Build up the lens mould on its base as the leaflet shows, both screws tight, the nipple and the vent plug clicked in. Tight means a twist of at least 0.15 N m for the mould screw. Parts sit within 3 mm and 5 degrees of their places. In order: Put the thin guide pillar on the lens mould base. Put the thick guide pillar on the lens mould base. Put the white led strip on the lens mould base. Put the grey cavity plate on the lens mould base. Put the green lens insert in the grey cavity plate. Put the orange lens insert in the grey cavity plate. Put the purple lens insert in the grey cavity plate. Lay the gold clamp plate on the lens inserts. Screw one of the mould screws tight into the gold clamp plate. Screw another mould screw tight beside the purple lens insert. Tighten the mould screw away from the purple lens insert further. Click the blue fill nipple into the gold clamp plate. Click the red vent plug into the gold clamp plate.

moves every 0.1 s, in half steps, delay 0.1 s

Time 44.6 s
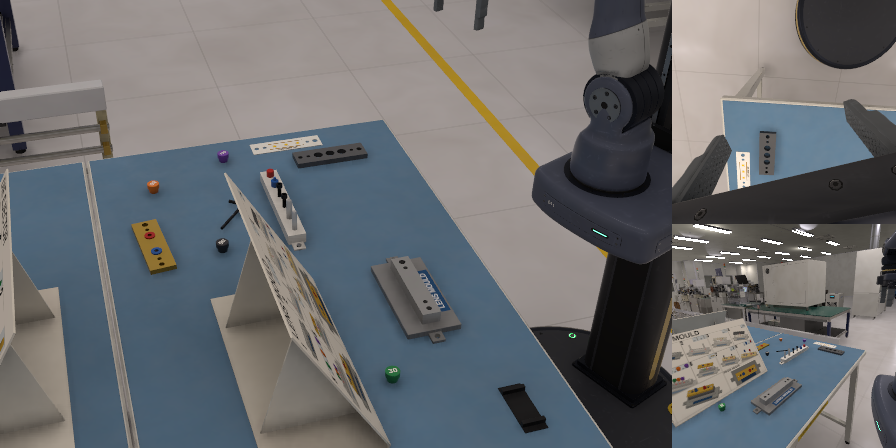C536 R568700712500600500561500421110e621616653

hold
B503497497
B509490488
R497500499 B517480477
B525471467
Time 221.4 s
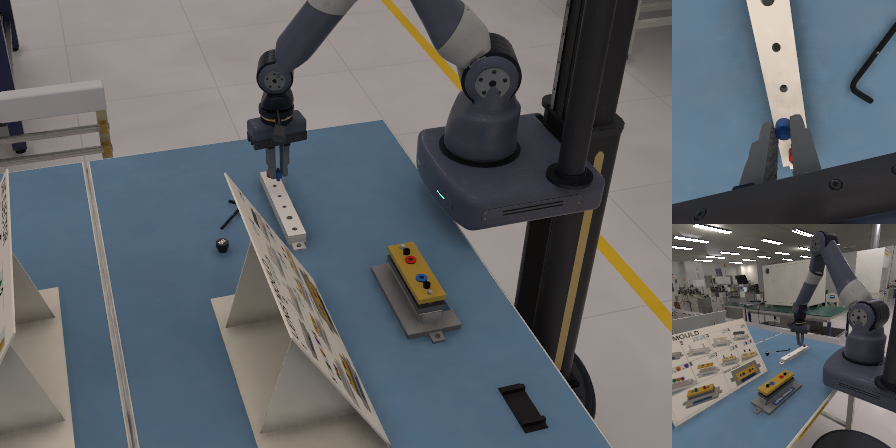C536 R477763658500600500408500460015e521633660

R565480420
R567484416500504500500
R567488416
R568488413497504499500
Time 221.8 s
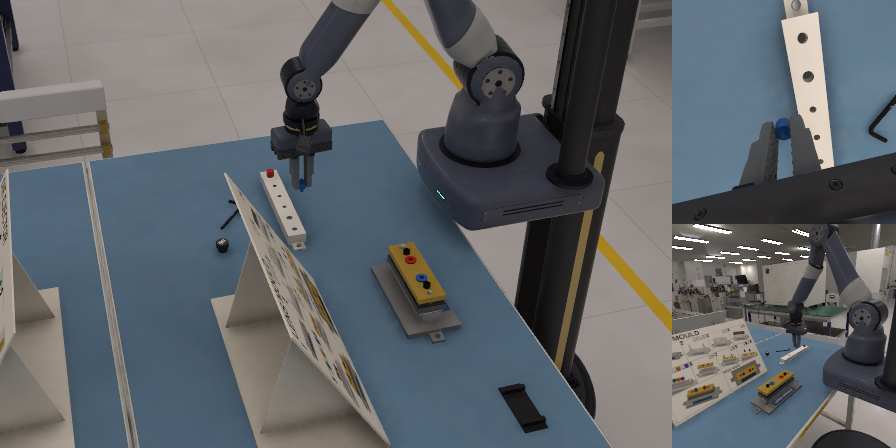C536 R491760640499600501407500463015e530627650

R566488415
R566488417499502498500
R567488416499504498500
R567488416
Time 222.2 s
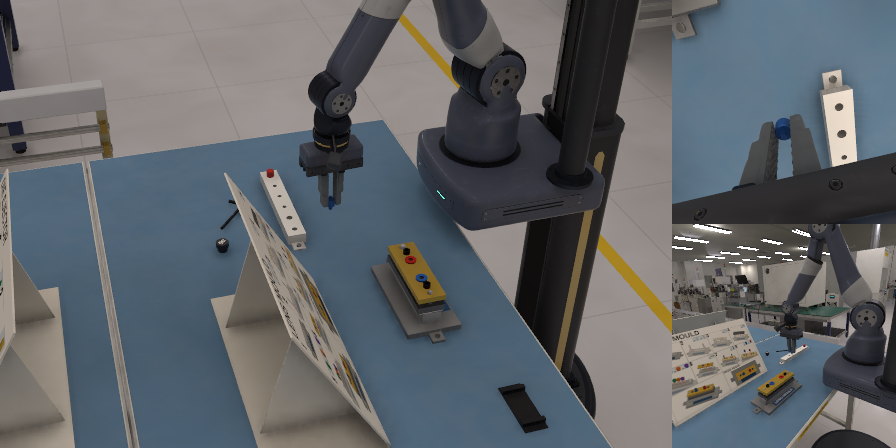C536 R505757621500600501406500465015e540624641

R566488415497504499500
R565488416
R566488415499504498500
R568488413
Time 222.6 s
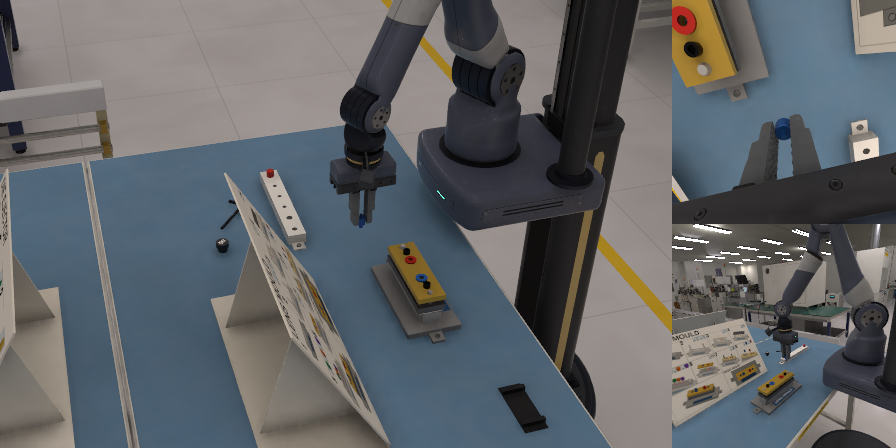C536 R519755603499600500405500468015e549623633

R566490415499502498500
R565490416499504498500
R565492416
R562496419497504499500
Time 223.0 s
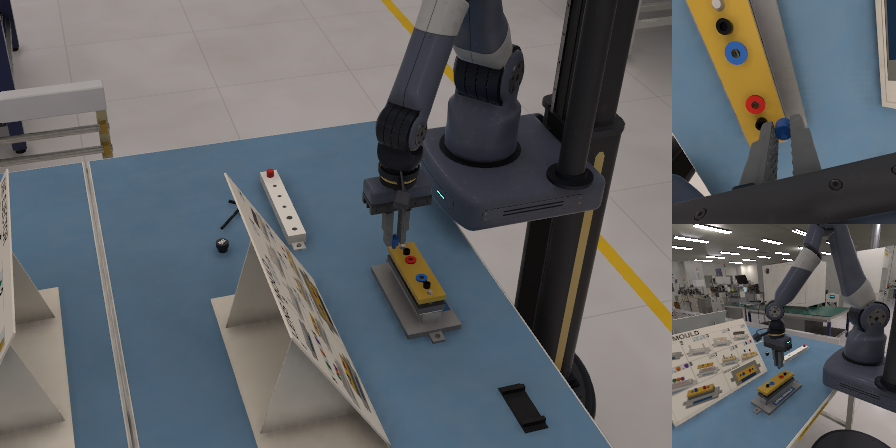C536 R534753584500600501405500470015e556624625

R550502434
R532510458499502498500
R516512478
hold
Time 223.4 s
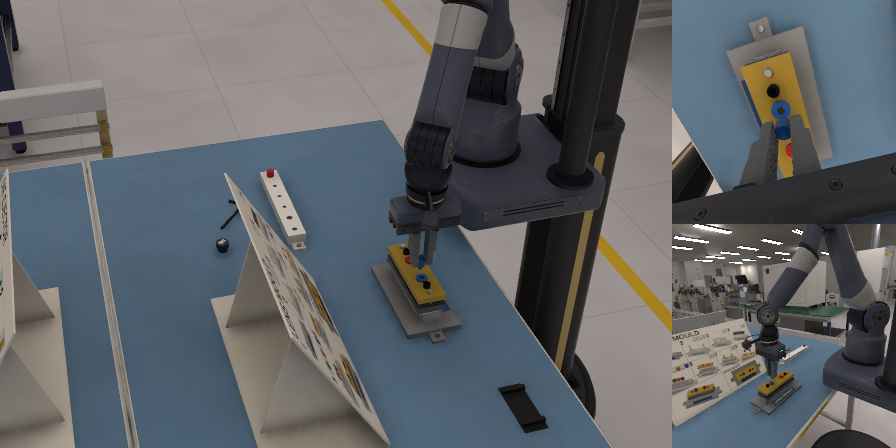C536 R541755574500600500404500471015e559627618

R502500499
hold
hold
R499510503
R499518503
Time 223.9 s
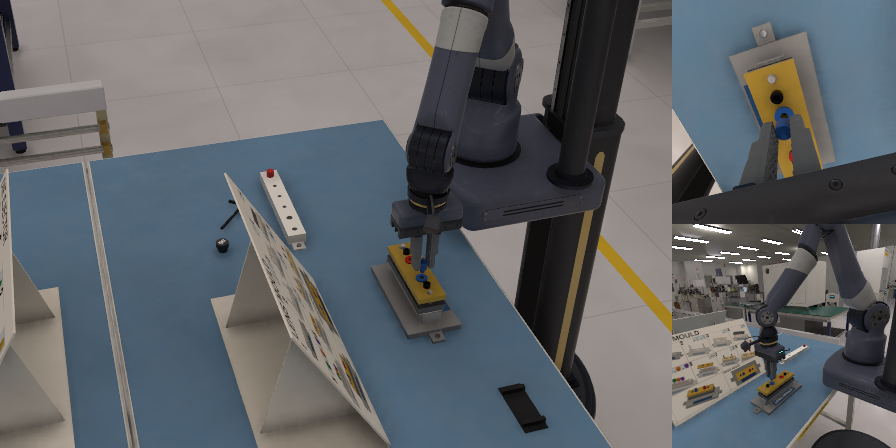C536 R542756573500600500404500471015e559627617

R499518503
R499514503498500501500
R499512503
R499512503
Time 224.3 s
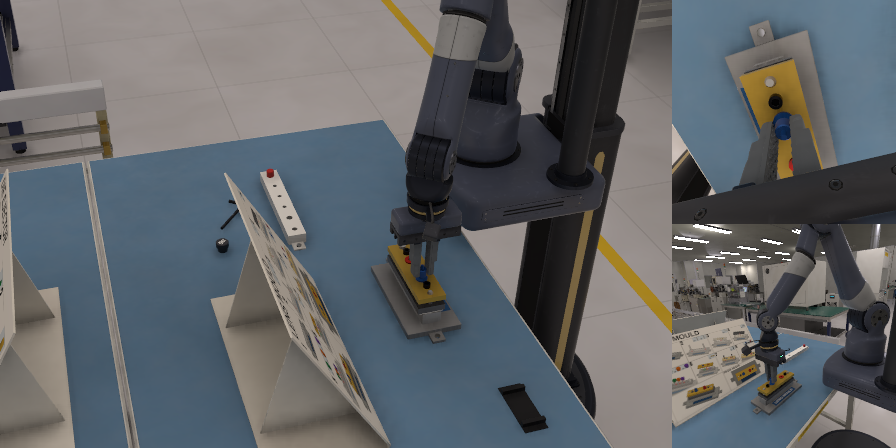C536 R542759573500600499404500471015e558629615

R501512502
R501512502
hold
hold
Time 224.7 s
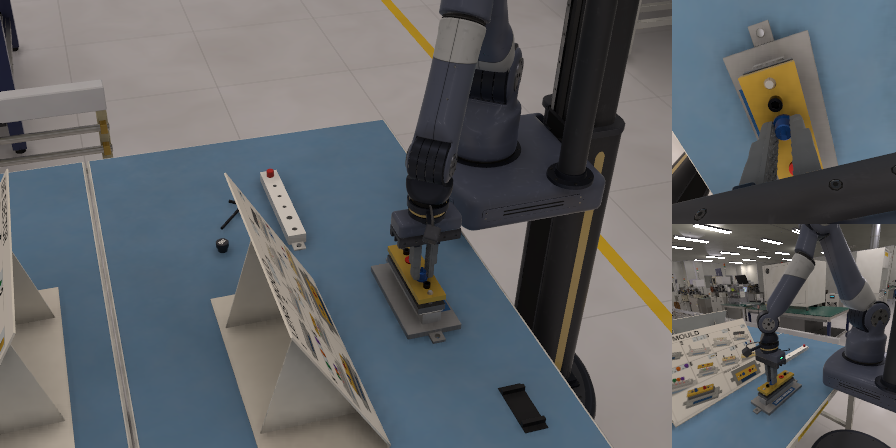C536 R542760573500600499404499471015e558630614

R499506503
R499502503
R499498503
R499494503
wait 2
R499494503500500500510
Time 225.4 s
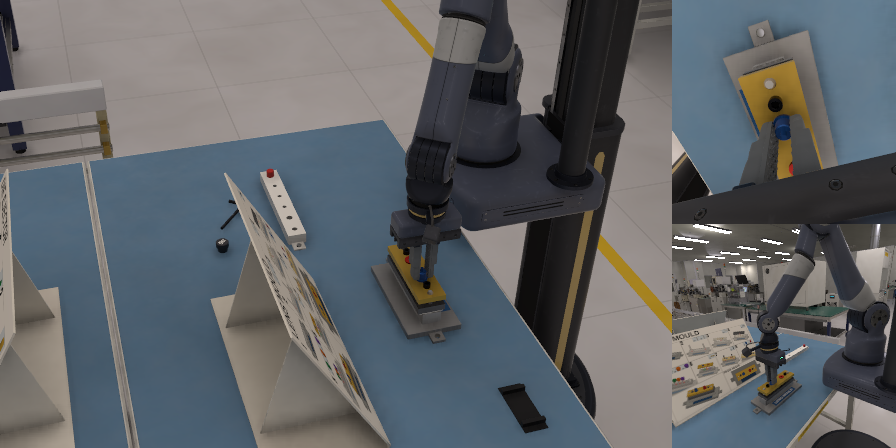C536 R542760573500600499404500471015e558629615

hold
hold
hold
R501490502
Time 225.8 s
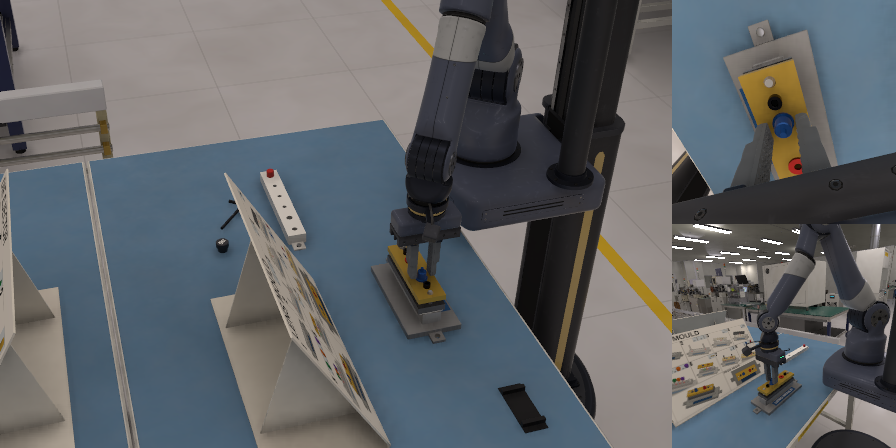C536 R541759573500600499404500471025e558629615

R501474502
R489466516500500500506
R469470544
R451482567
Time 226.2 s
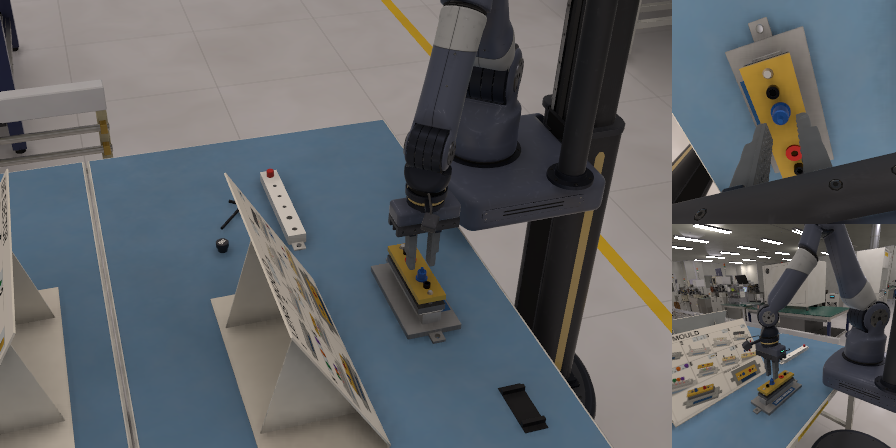C536 R539754578500600499404500471031e558625621

R442494580
R440502584
R439506587501498502500
R438508588
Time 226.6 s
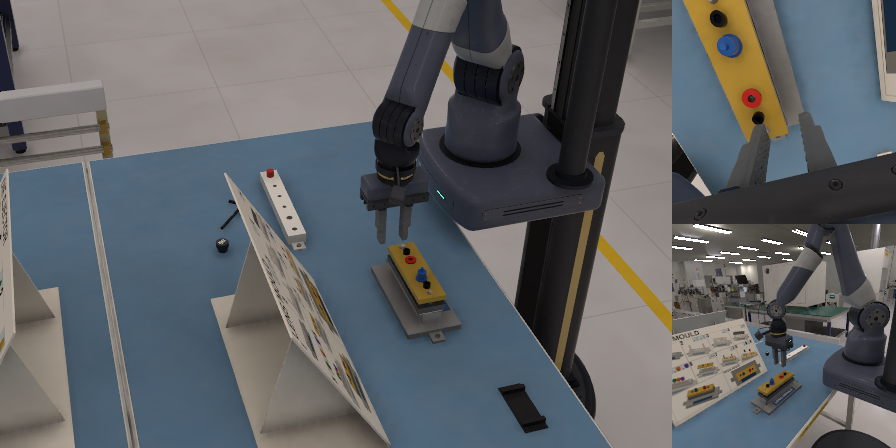C536 R526754595500600499404500471031e552623630

R439508587
R438508585
R438508585
R438508585503498501500
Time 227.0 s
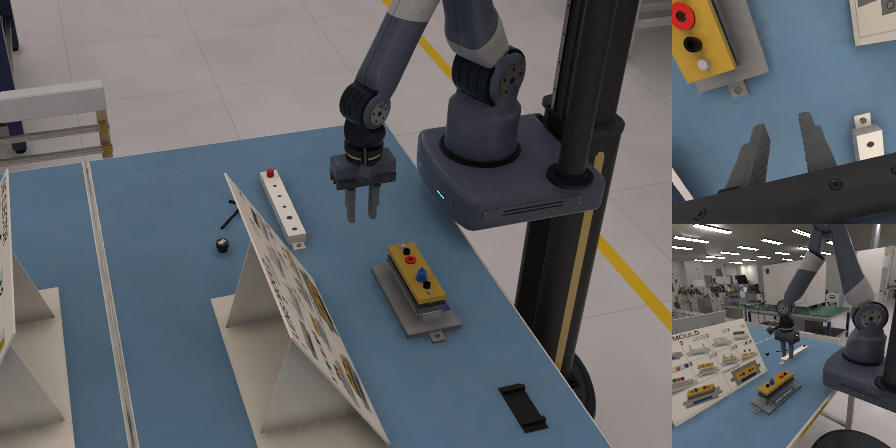C536 R513755614500600499404500471031e545623638

R438508585
R438508585
R438508585
R436508586
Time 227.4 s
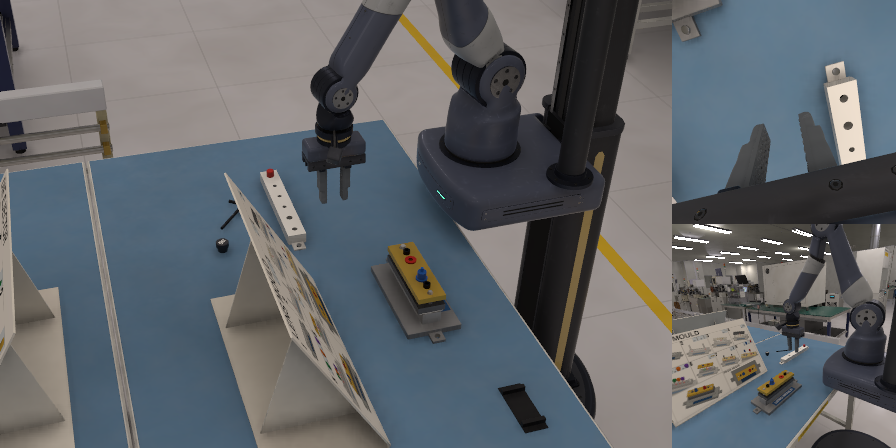C536 R500757632500600500405500470031e537624647

R438508585501498502500
R438510585
R438510585
R438510585
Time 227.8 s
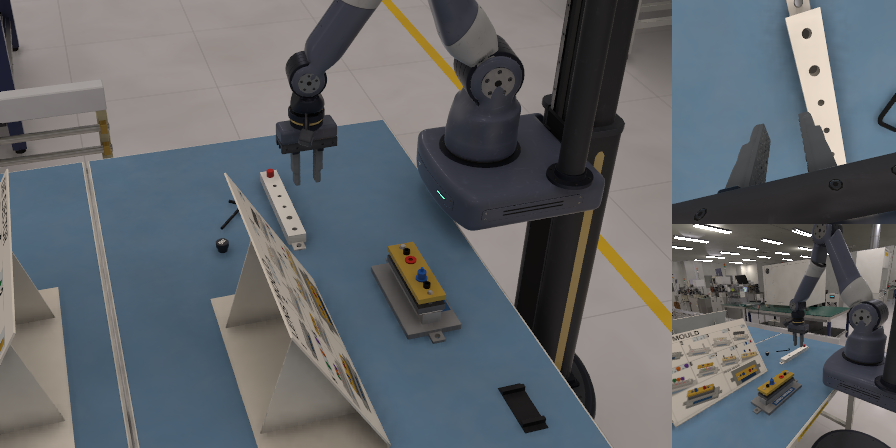C536 R486759651500600499405500469031e528628656

R438510585
R440510581500498500500
R444514576
R456518561
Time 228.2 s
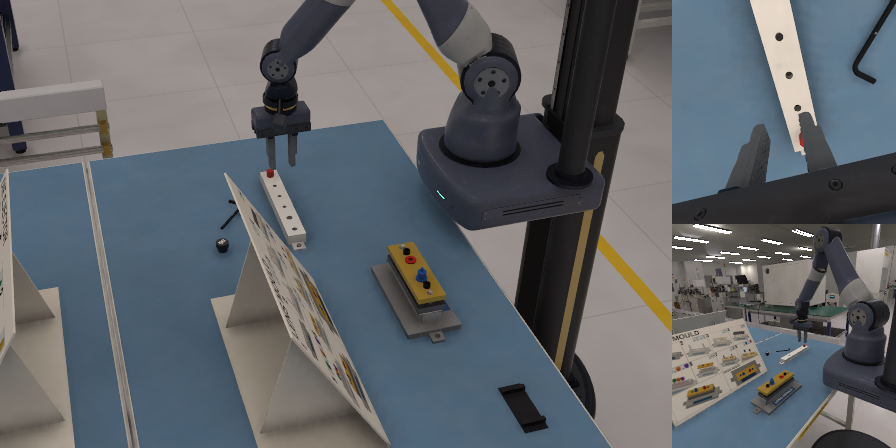C536 R474762668500600499405500468031e520633666

R471520540
R486516519
hold
hold
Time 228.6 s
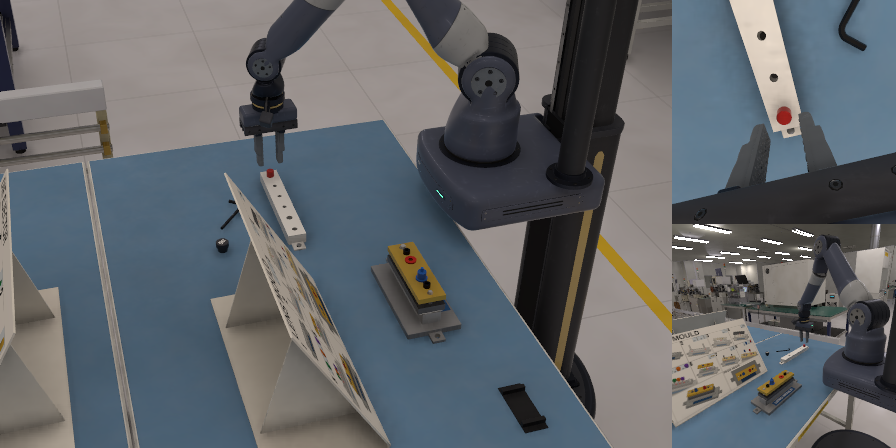C536 R470765674500600499405500468031e516637669

hold
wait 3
R502498499
hold
hold
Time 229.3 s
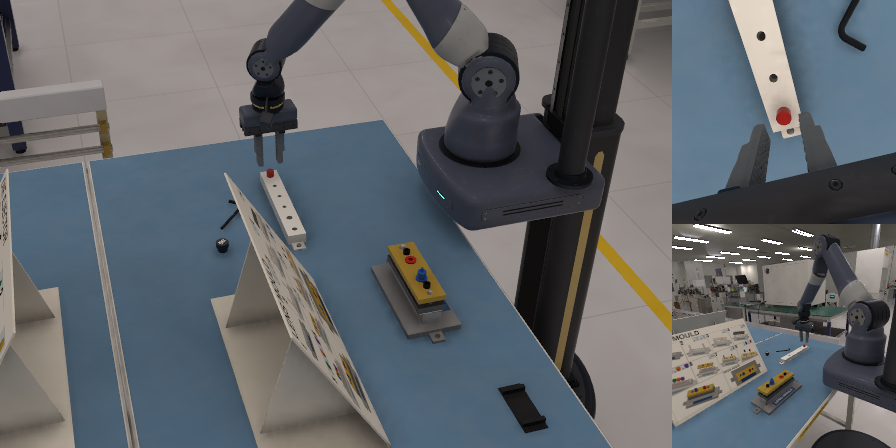C536 R470765674500600500405500468031e517637669

R503500501
R503502501
R501514502
R501528502
R500532500
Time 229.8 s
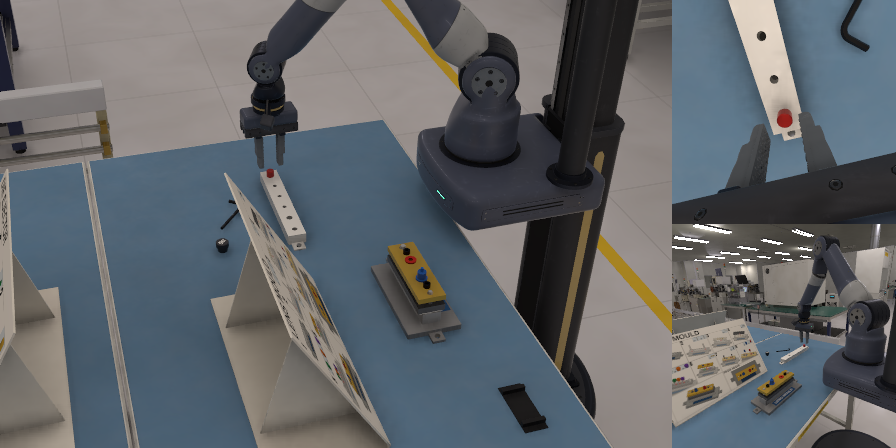C536 R470768674500600500405500468031e515639669

R502528499
R500516500
hold
hold
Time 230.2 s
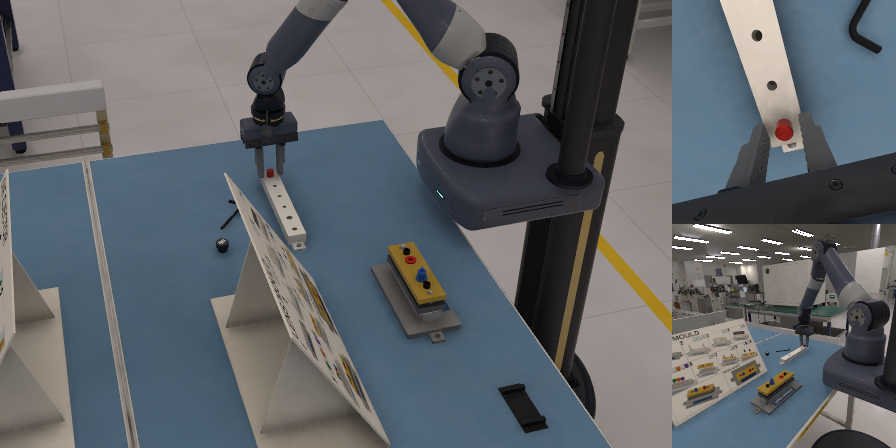C536 R470772674500600500405500468031e512641669

R503498501503500501469
hold
hold
hold
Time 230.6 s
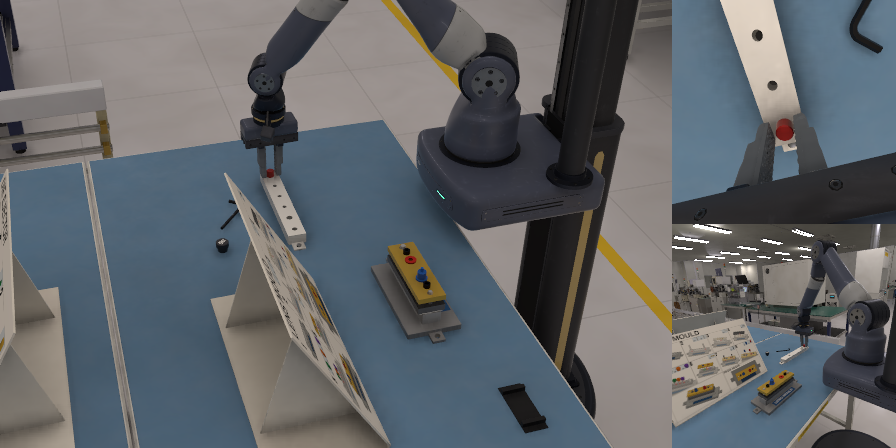C536 R470772674500600501405500468016e512641669

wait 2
R501496502
R501482502
R503468498
R515460483
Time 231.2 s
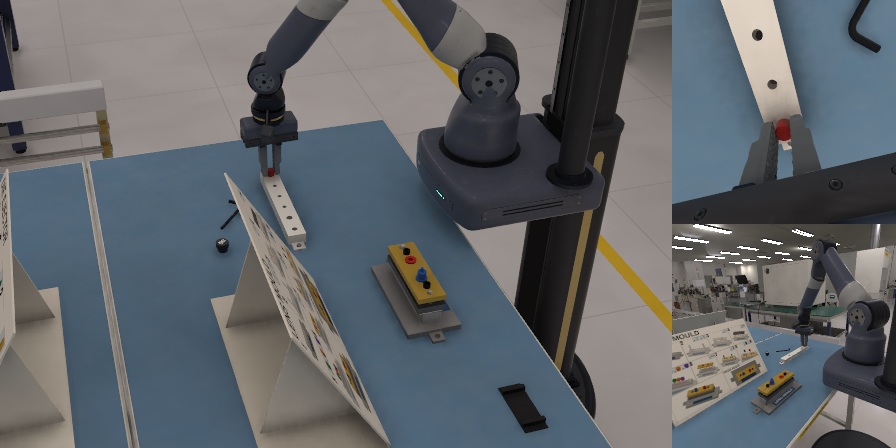C536 R470770674500600501405500468015e514639669

R529458464
R547468444
R561478428
R565484420
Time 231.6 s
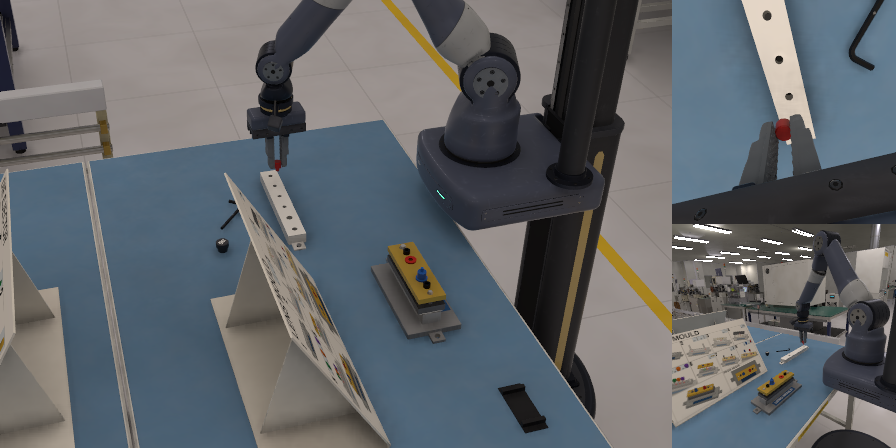C536 R477762664500600501405500468015e523631662

R567486419497502499500
R567488419
R568488418
R567488416
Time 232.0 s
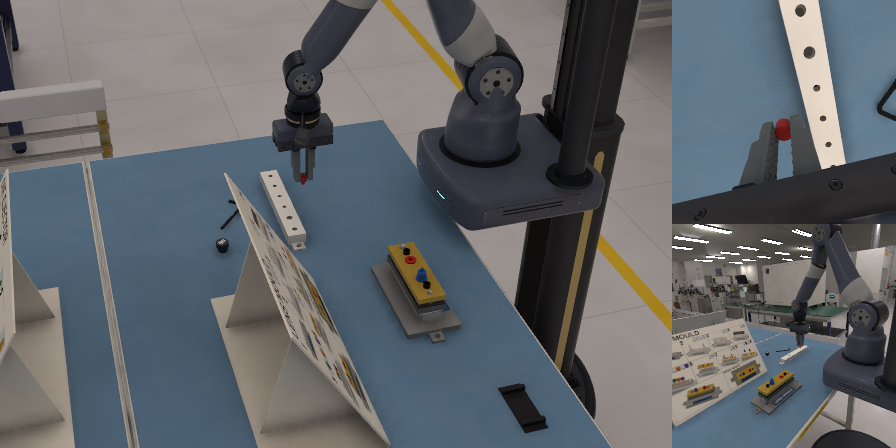C536 R491760646499600501405500469015e532626652

R568486418
R567488419499502498500
R567488419
R566488417
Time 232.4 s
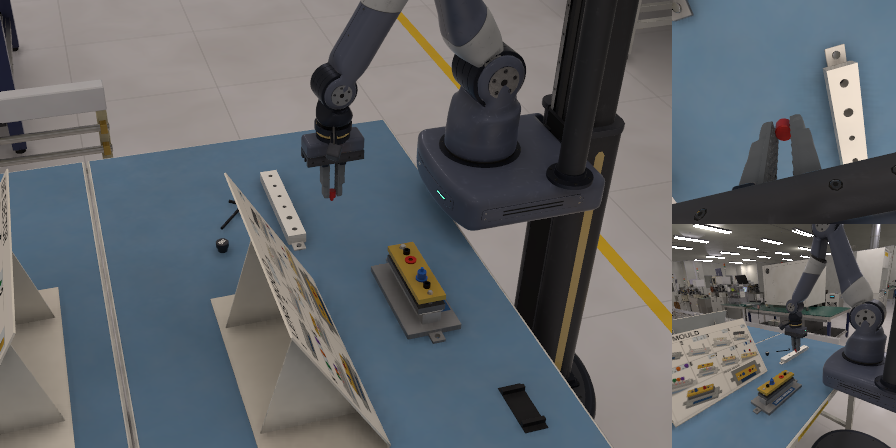C536 R506757628500600501405500470015e541623643

R567488419
R566488417
R566488417497502499500
R564490418
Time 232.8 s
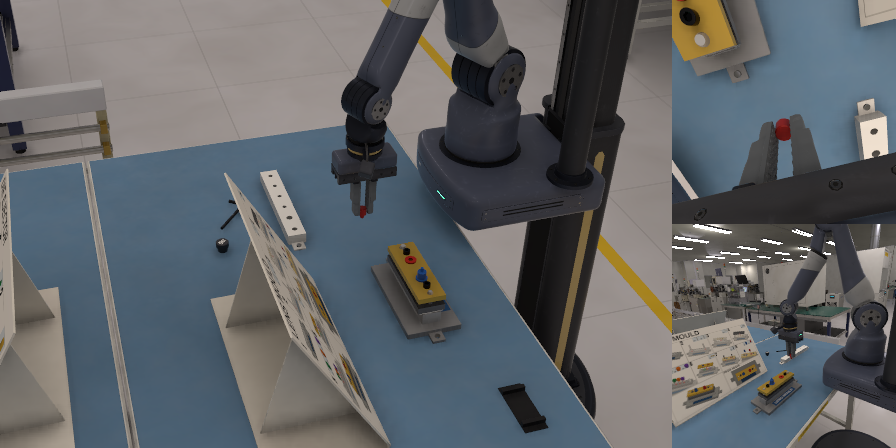C536 R520754610499600501405500470015e551622636

R564490418
R562494422499502498500
R556500428
R540508448
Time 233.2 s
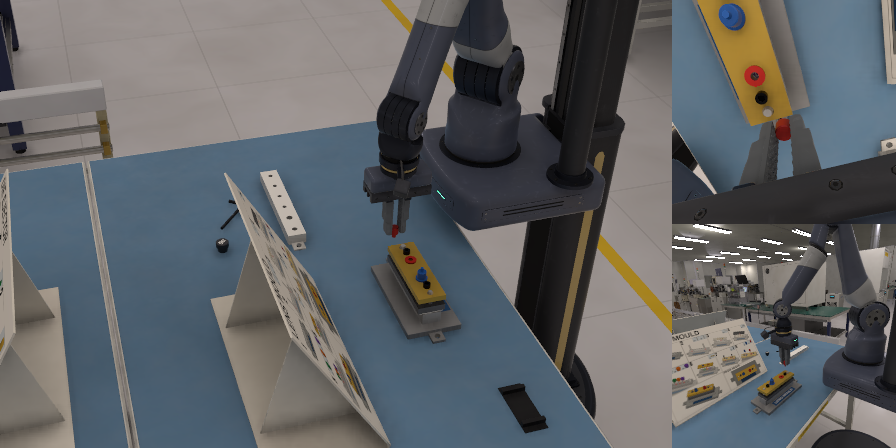C536 R534753592499600500404499472015e557622628

R524512470
R510508486
hold
hold
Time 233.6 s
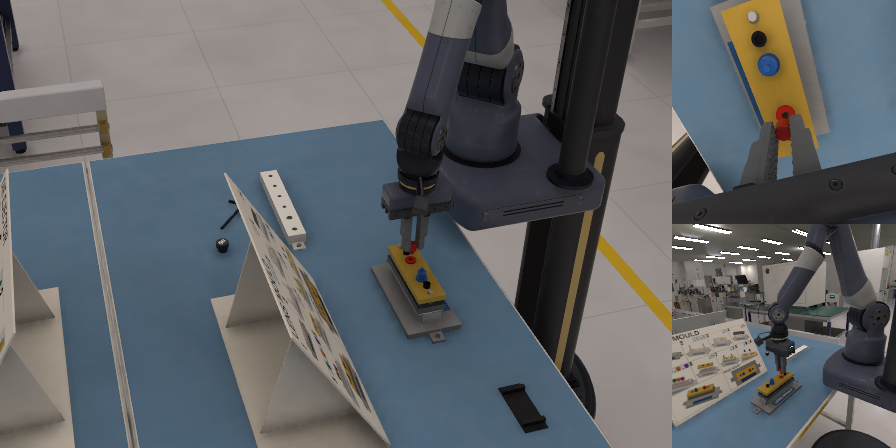C536 R538755586500600500404500472015e558624625

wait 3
R499500503
R498500504
hold
hold
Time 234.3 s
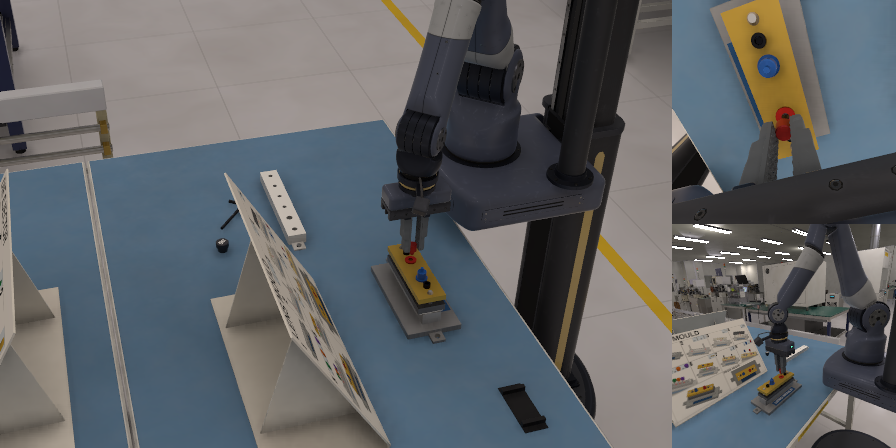C536 R538755586500600500404500472015e558624625

hold
R501508502
R499518503
R498518501
R498514501
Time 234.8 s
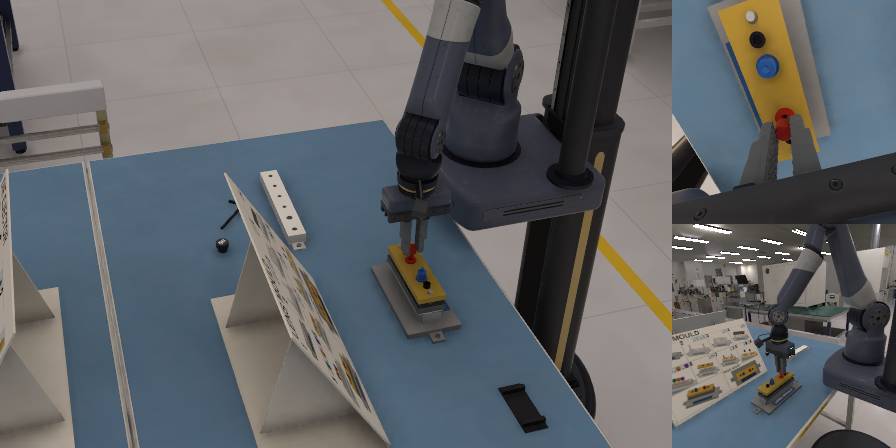C536 R538758586500600500404500472015e556625622

R501512502
R501512502
R499512503
R499512503
